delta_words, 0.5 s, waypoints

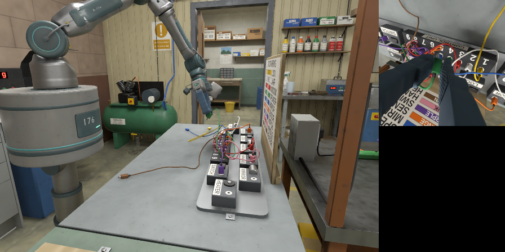R 83 204 995, 23 86 -45, 40 34 85, 15. Base. Camera 1237, 0 25 97, 100 2 0

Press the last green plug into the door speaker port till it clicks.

R right 82 down 4 away 99 tipaway 7 ccw 18 tipright 26 close 14 B500500500
